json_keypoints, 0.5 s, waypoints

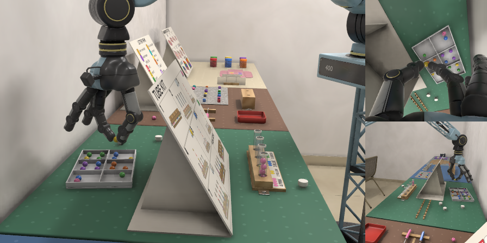R 900 142 118, -1 0 -100, 66 -75 -1, 8, tips 0 -17 176, 30 115 164, 0 15 178, -30 115 164. Base. Camera 1054 1055 402, -31 -91 -27, -95 32 1
{"arm": {"points": [900.7, 141.9, 238.1, 890.7, 153.0, 118.2, 909.5, 131.8, 118.0], "thumb": [0.0, -16.8, 175.7], "index": [30.3, 115.2, 164.5], "middle": [0.0, 14.7, 177.8], "ring": [-30.3, 115.1, 164.1]}, "base": [0.0, 0.0, 0.000]}

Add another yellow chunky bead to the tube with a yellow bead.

{"arm": {"points": [858.2, 100.7, 369.9, 851.4, 109.4, 250.0, 861.9, 92.4, 249.8], "thumb": [0.0, -15.3, 175.8], "index": [30.3, 115.6, 164.0], "middle": [0.0, 11.4, 176.7], "ring": [-30.3, 116.0, 164.1]}, "base": [0.2, 0.0, 0.000]}
